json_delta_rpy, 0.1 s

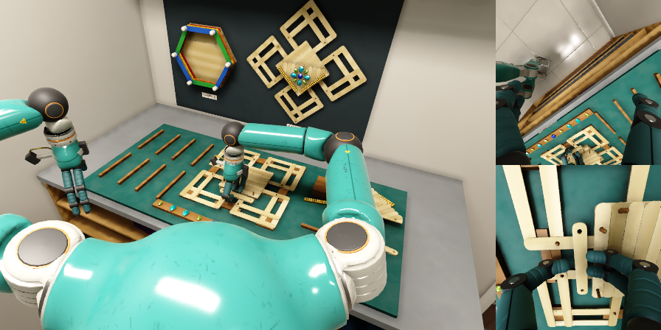R 527 -49 826, 0 1 -100, 89 -45 0, 20, tips 0 -19 130, 12 18 131, -12 18 131. L 392 338 983, 1 0 -100, 94 33 1, 126, tips 0 88 138, 12 -86 139, -12 -87 139. Base. Camera -207 -51 1507, 80 -4 -60, -4 -100 2

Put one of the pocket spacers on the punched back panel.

{"right": {"position": {"x": -1.6, "y": 0.9, "z": 0.0}}}
